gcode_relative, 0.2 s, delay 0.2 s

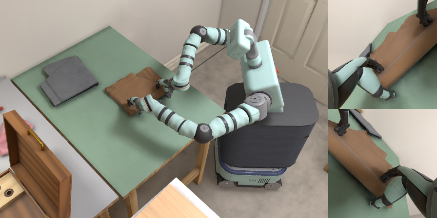R 609 33 18, 11 -11 -99, 69 -71 16, 57, tips 13 4 105, 18 74 105, 4 74 105. L 742 159 17, 11 -12 -99, -69 71 -16, 58, tips 12 -4 104, 17 -74 105, 3 -75 105. Base. Camera 568 1261 1392, 2 -63 -78, -100 -4 1

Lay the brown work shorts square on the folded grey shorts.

T1 G91 G1 X0.4 Y-0.5 Z0.0 A0.0 B0.0 C0.0 S52.8
T1 M100 (thumb) 0.0 3.8 0.0
T1 M100 (index) 0.1 -3.0 0.1
T1 M100 (middle) -0.1 -1.9 0.0
T2 G91 G1 X0.4 Y-0.2 Z0.0 A0.0 B0.0 C0.0 S54.1
T2 M100 (thumb) -0.8 -1.7 -0.3
T2 M100 (index) 0.0 2.2 0.0
T2 M100 (middle) -1.0 2.0 -0.3
